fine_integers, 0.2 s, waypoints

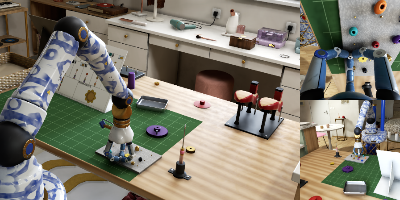R 514 -108 11, 1 -1 -100, 67 -74 1, 11, tips 0 -13 133, 12 7 133, -12 7 133. Camera -620 -546 815, 87 26 -42, 32 -95 7
51353,-10814,1098,29231,11271,123,1059,0,-1270,13281,1178,683,13260,-1160,705,13264

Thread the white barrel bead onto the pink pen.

51375,-10824,1066,29228,11272,131,0,0,-1070,13081,778,483,12960,-760,405,12964
